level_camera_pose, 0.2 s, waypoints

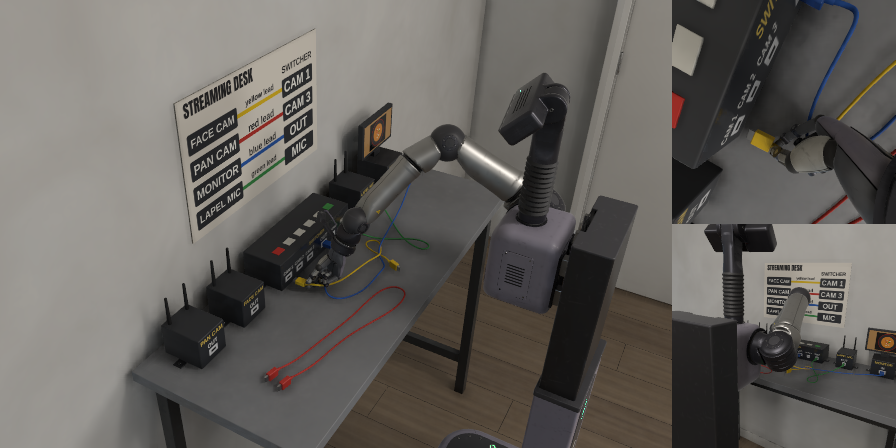R -61 1126 1402, -77 41 -49, 27 90 33, 0, tips 18 42 102, 17 57 106, 4 34 54, -8 32 49. Base. Camera 1164, 0 56 83, 100 0 0
R485781601423541451527590533000t500500500i500500500m500500500r500500500 B500500500

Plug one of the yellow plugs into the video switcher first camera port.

R482782602423543453530590533000t501505498i500494499
